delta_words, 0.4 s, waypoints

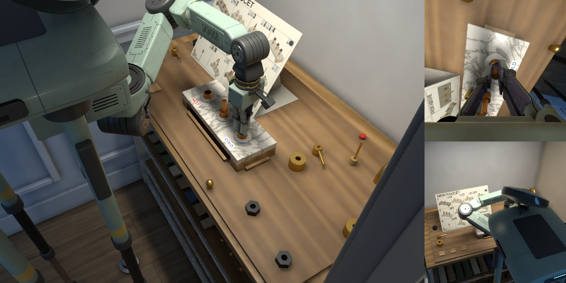R 85 721 733, 0 100 0, -71 0 -71, 11. Base. Camera 838, 0 73 68, 100 0 0

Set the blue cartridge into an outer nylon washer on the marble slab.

R down 1 open 18 B500500500
